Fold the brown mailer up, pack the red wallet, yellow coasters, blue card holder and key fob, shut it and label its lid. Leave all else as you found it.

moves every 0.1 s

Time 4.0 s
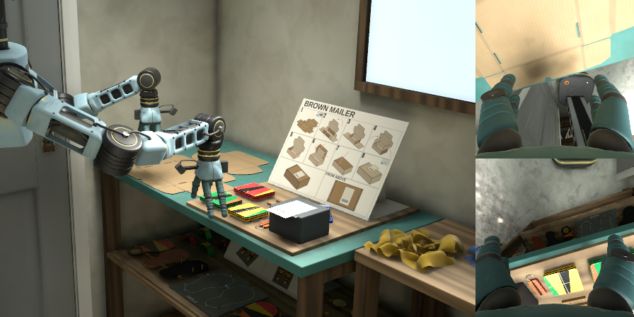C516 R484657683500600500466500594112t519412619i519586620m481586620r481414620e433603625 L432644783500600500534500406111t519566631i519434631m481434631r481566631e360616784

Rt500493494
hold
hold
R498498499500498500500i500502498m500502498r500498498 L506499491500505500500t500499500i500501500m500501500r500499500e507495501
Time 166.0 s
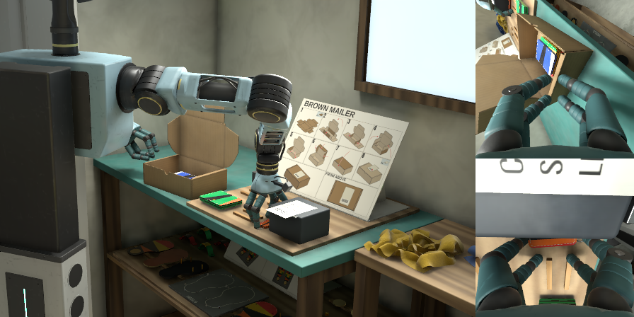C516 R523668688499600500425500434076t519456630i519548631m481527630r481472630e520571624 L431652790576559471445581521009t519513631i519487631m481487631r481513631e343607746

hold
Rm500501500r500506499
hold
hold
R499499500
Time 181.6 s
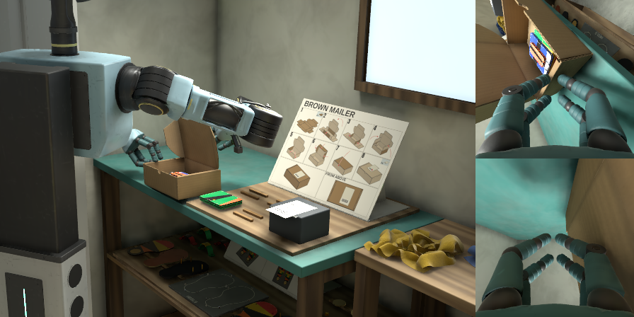C516 R485637773459564565415500447004t519488630i519508629m481510629r481491629e516596662 L434657786576557470446582520009t519512630i519486632m481487631r481513631e346608745

Rt500512495i500484492m500483492r500517492 Lt500500501
R500500502t500510496i500486493m500485493r500515493 Lt500501501
Rt500498503i500504504m500503503r500497503
Rt500498503r500497503
Rt500500502i500502503m500502502r500499502 Lt500501500i500527486
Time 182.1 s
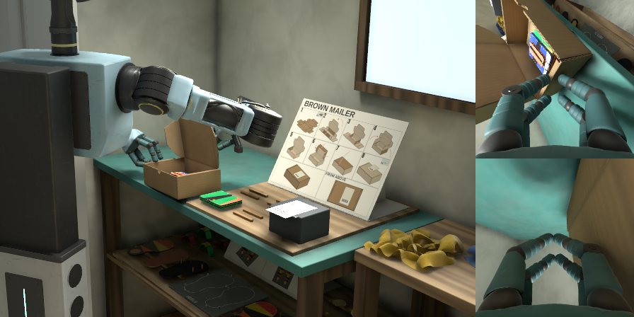C516 R485637773459564565415500447000t519490631i519507630m481509630r481493630e516596662 L434657786576557470446582520009t519513631i519487631m481487631r481513631e346608745

Rt500503500i500499501m500498501r500502501
Rt500505500
Ri500498500m500496500 Li500527486
Rt500503498i500495498m500496498r500505498
Rt500504498i500492497m500494497r500507497
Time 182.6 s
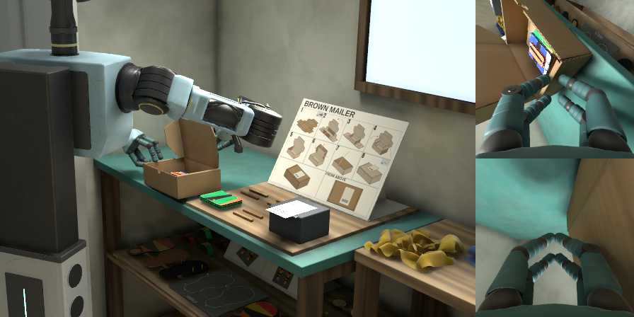C516 R485637773459564565415500447000t519494631i519506631m481507631r481494631e516596662 L434657786576557470446582520010t519513631i519487631m481487631r481513631e346608745

hold
Rm500495498r500506498
hold
Ri500494498 Lt499500500
R499501502
R499501503t500503498
Ri500495497r500505497
R499501502 Lt501500500
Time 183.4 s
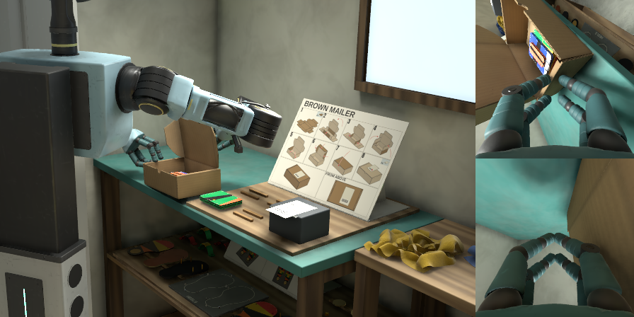C516 R485638774459564565415500447000t519493631i519505631m481507631r481495631e516596663 L434657786576557470446582520010t518513631i519487631m481487631r481513631e347608745

Rt500503499m500496498
hold
Rr500504498 Li500527487
Lt500499500
hold
Ri500496498
Li500527487
hold
Rt500502499
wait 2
Ri500496498m500497498r500504498
R500500499t500500499i500499499m500499499r500501499
R500500498t500494500i500507500m500505500r500493500
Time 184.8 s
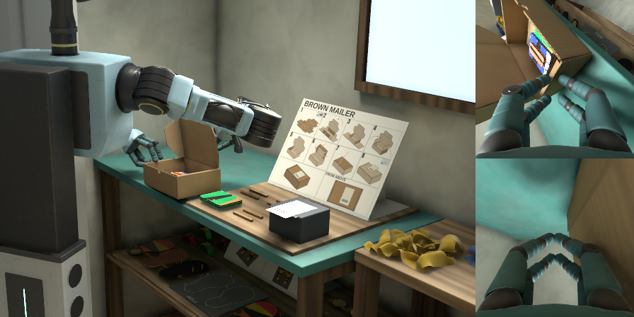C516 R485638774459564565415500447000t519493631i519506631m481508630r481494631e516596663 L434657786576557470446582520010t518513631i519487631m481487631r481513631e346608745

R500500497t500491500i500510500m500508500r500490500 Lt501499499
R499501497t500491501i500511501m500509501r500490501
R499501497t500494501m500507501r500492501
R499501496t500494500i500509500m500507500r500493500
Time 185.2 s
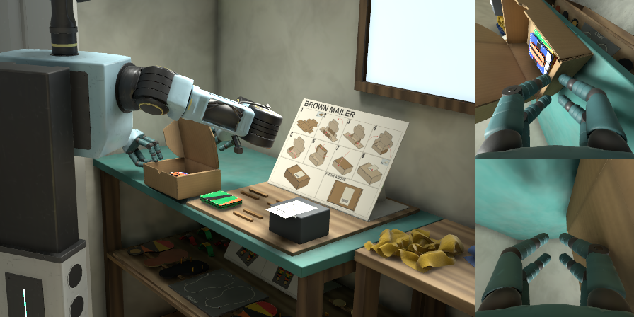C516 R485638772459564565415500447016t519483631i519515631m481516631r481484631e516596661 L434657786576557470446582520010t519513631i519487631m481487631r481513631e346608745

R500500495m500505500r500495500 Lt500499500
R502500493t500495500i500509500m500506500r500494500
R507500489t500497500i500508500m500504500r500496500
R513500483t500497500i500508500m500504500r500496500
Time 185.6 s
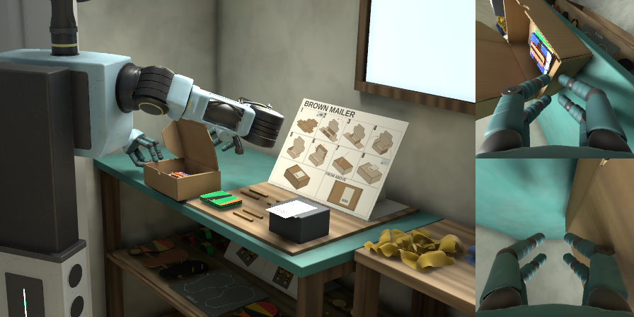C516 R487638770459564565415500447029t519478631i519523631m481522631r481478631e517595659 L434657786576557470446582520010t519513631i519486631m481487631r481513631e346608745

R519500478i500506500m500502500r500498500 Li500528487
R523500475i500505500m500502500r500498500
R525500474t500499500m500501500
R525497476t500497500i500505500m500503500r500497500
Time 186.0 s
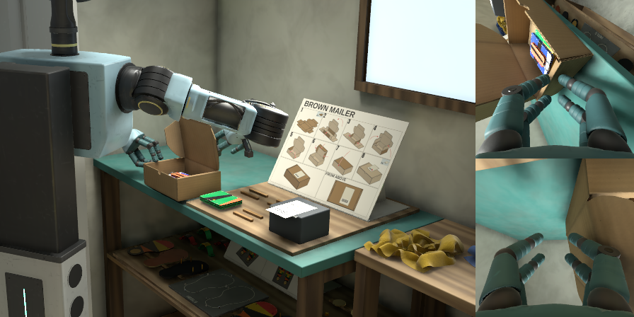C516 R494637761459564565415500447037t519476631i519528631m481525631r481475631e520592650 L434657786576557470446582520010t519513631i519486631m481487631r481513631e346608745

R518489481i500501500
R511480486t500495500i500501500m500505500r500495500e505482485 Lt499500500i500529486
R506473490
R503468493499500499500t500495500i500502500m500505500r500495500
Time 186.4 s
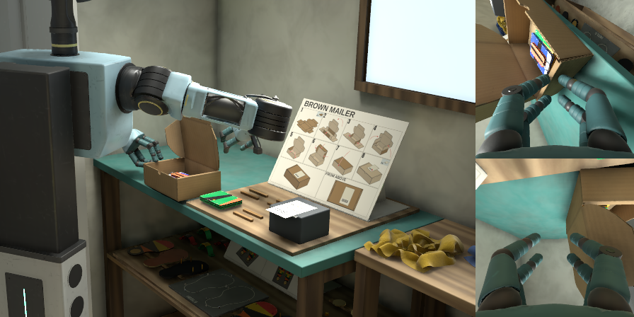C516 R500632755459564565415500447043t519471631i519530631m481529631r481471631e521587643 L434657786576557470446582520010t518513631i519486631m481487631r481513631e346608745

R500463496497499495500
R498459498495499491500 Lt501500500
R494460502492498487500
R491464506489498483500t500502500i500498500m500498500r500503500 Li500529485
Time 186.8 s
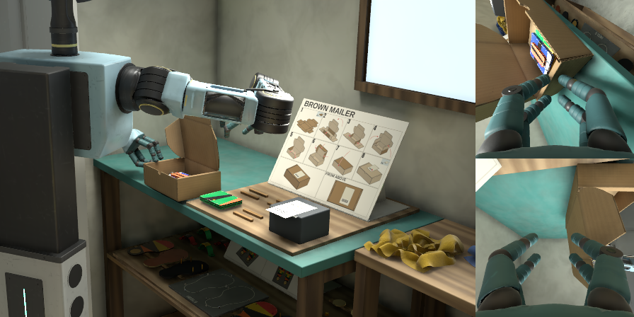C516 R500618753465570562416505446048t519468631i519532631m481532631r481468631e522582643 L434657786576557470446582520010t519513631i519486631m481487631r481513631e346608745

R489469510488498481500t500501500i500499500m500499500r500501500
R489473512488498479500m500499500r500501500
R488477513488498479500t500505499i500493499m500493499r500507499
R488478513488498479500t500501500i500499500m500499500r500501500
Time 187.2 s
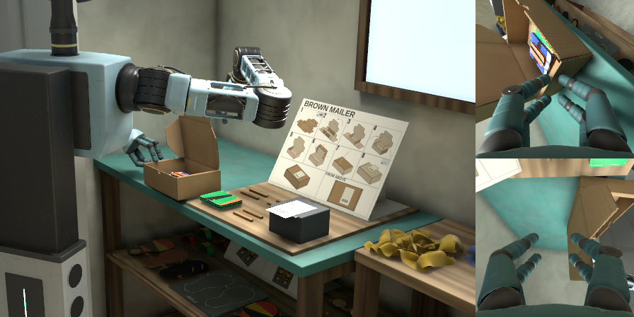C516 R497608756482585550420517442044t519470631i519530631m481530631r481471631e521581656 L434657786576557470446582520010t519513631i519487631m481487631r481513631e346608745

R487479513488498479500t500506499i500492499m500492498r500509498
R486479514488498479500t500500501i500500501m500500501r500501500 Li500529485
R485480516488498479500t500505499i500493499m500492499r500508499
R482482521488498480500t500500501i500501501m500501501r500499501 Lt500500501
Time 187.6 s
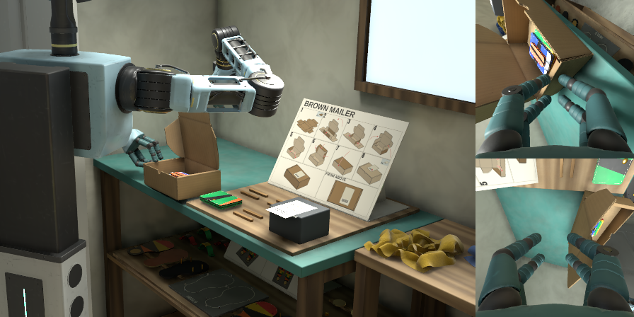C516 R493601760503593537427527437036t519473631i519525631m481525631r481476630e517577673 L434657786576557470446582520010t519513631i519487631m481487631r481513631e346608745

R477484529489498481500t500504499i500494499m500494499r500505499
R471488539490498483500t500500501i500501501m500502501r500497501
R467494548494498488500m500502500
R465500553497499493500
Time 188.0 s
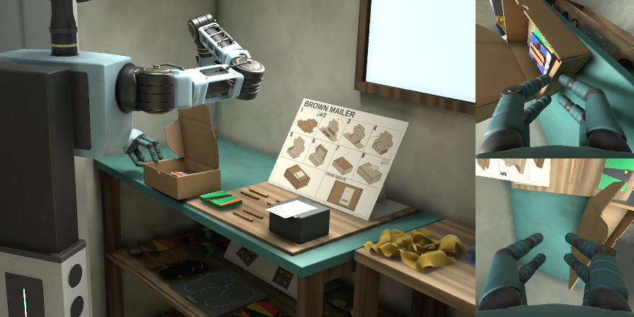C516 R485596771521594526435533432033t519475631i519524631m481524631r481476631e504570693 L434657786576557470446582520010t519513632i519487631m481487631r481513631e346608745

R468504549
R473504541i500501500 Lt499500499
R484504525
R492502512 Lt500500499
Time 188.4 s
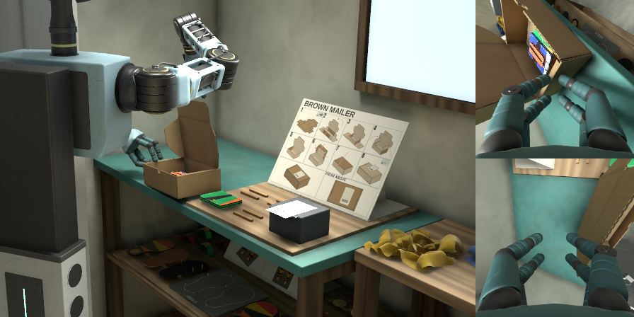C516 R476597785523594524436533431034t519475632i519525631m481525631r481475631e489567704 L434657787576557470446582520010t518513631i519487631m481487631r481513631e346608745

Li500529485
hold
hold
hold
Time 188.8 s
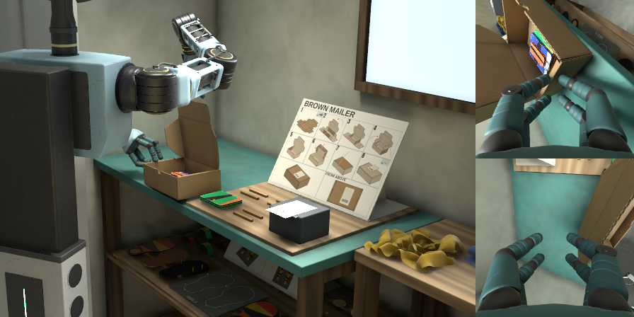C516 R475597786523594525436534431034t519475632i519525631m481525631r481475631e488567705 L434657786576557470446582520010t518513631i519487631m481487631r481513631e346608745

hold
R500501502
R500501502
R500501502
hold
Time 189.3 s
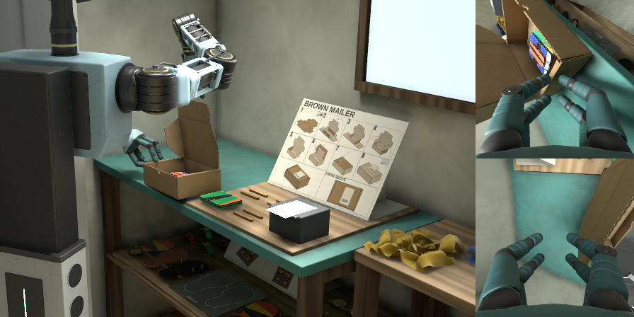C516 R475597787523594525436534431034t519475632i519525631m481525631r481475631e488567705 L434657786576557470446582520010t518513631i519487631m481487631r481513631e346608745

hold
R512501492t500502499i500498499r500502499e514499491 L498508500
R525501482t500506498i500492498m500493499r500508498 L499507500
R541501470t500504500i500496500m500496501r500504500 L499505500i500529485
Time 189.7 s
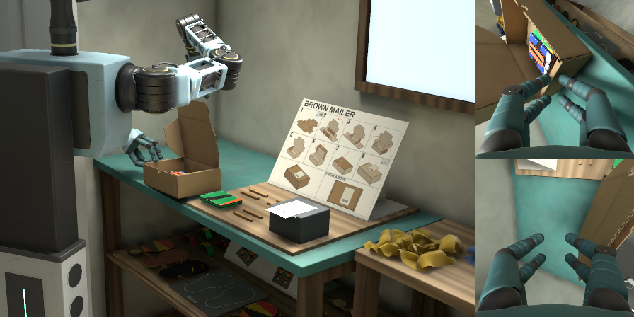C516 R480597783523594526436535431027t519478630i519521630m481523631r481479630e492567702 L434657787576557470446582520009t518513631i519488631m481487631r481513631e346608745

R549502463500500501500t500504500i500496500m500496500r500504500 L499503500
R553506460502501504500t500503501i500497501m500496501r500502501 L498502500
R551513461503501508500t500506498i500491497m500491497r500509497 L498501500i500527486
R543521467506502513500t500504500i500496500m500496500r500504500 L497498500502501501500t500498500
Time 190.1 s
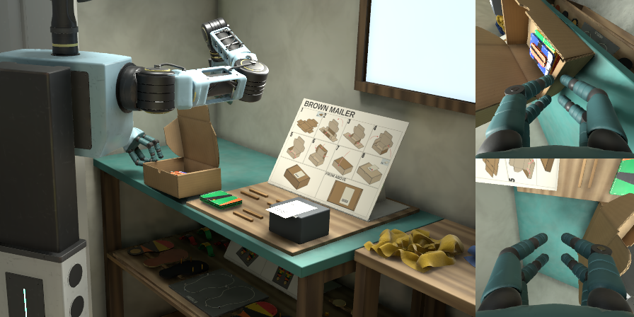C516 R498600770518594529434533433016t519483630i519516630m481516630r481484630e508572688 L434656787576558470446581520007t518516631i519492630m481487631r481513631e345608745

R535528472508502517500t500506498i500492497m500492497r500508497 L495493499503502502500i500522488m500499500r500501500
R527531478510502519500t500512496i500482493m500482493r500518493 L494489498507504505500i500519489
R522533482511502520500t500500501i500500501m500500501r500500501 L495486497512507508500t500501500i500511492m500498500r500502500
R518533484512503521500t500504499i500494498m500493498r500506498 L498485495515510509500i500496501
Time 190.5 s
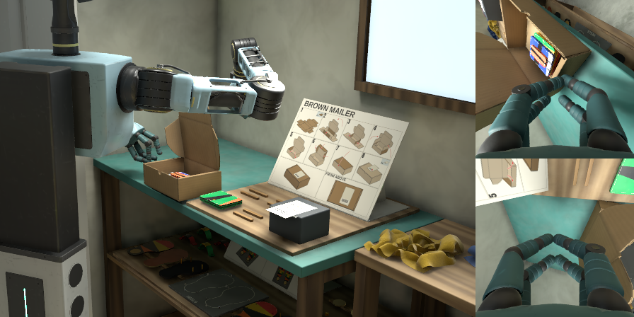C516 R507612763497592540425525438002t519489629i519507628m481509628r481492628e518580670 L433653786570566472442575531000t518516632i519506623m481486631r481514631e342606746

R517533484512503521500t500498503i500505504m500504504r500496504 L501489493516512511500t500501499i500482506m500497500r500503500
R517533484512502521500t500503499i500496499m500496499r500504499 L504492493517512512500i500480507m500498500r500502500
R517534485512502521500t500500502i500502503m500501503r500498503 L506495494517512512500t500502500i500483506m500497500r500503500
R517534486512502521500t500503501i500500502m500498502r500501502e503506469 L506497494517512512500i500490503
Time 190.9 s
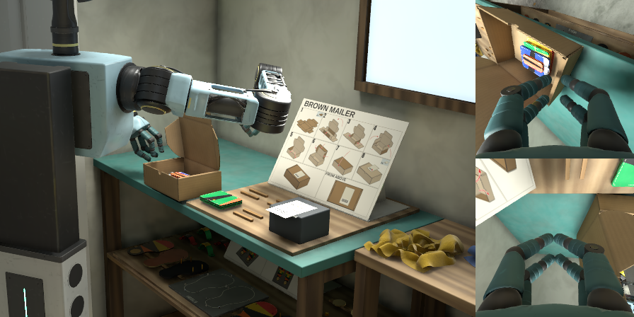C516 R512623758476581553419513443000t519491630i519507629m481508630r481492630e521585654 L435651784556580478439558554014t518517631i519486630m481483631r481517631e343601749

R516534487512503520500i500500502e501506474 L505497494517512512500t500502500i500494501m500498500r500502500
R516532487512503519500t500504500i500497501m500496500r500503501e499509479 L505497493517512512500
R514528488511503517500t500502499i500498499r500503499 L505496493517512512500t500502500i500497500m500498500r500502500
R510519491507502511500t500509496i500488494m500486493r500513494 L506497493516512512500
